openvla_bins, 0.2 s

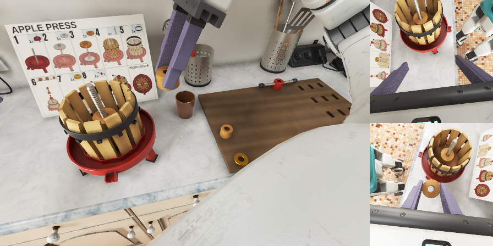R -38 -97 344, -39 72 57, -35 -69 63, 45. L -380 0 316, 47 45 76, 34 70 -63, 128. Base. Head -37 48. Camera 453, 0 -67 -74

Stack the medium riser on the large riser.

82 123 122 128 133 133 70 128 128 128 128 128 128 255 128 128 128 128 128
